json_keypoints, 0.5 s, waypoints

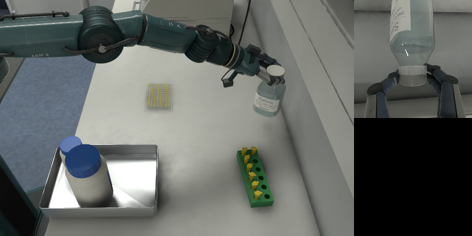R 822 73 177, 90 8 -44, -9 100 0, 34, tips 0 -25 121, 10 25 123, -10 22 123. Camera 566 -572 689, 0 69 -72, 100 1 1
{"arm": {"points": [714.9, 63.7, 229.9, 824.8, 46.1, 177.5, 820.1, 100.1, 177.4], "thumb": [0.0, -25.4, 121.5], "index": [9.7, 24.9, 122.6], "middle": [-9.7, 21.6, 122.6]}}

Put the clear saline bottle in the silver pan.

{"arm": {"points": [712.9, 61.7, 229.9, 822.2, 51.1, 177.5, 818.7, 91.0, 177.4], "thumb": [0.0, -2.2, 113.4], "index": [9.7, 6.7, 117.6], "middle": [-9.7, 0.9, 115.8]}}
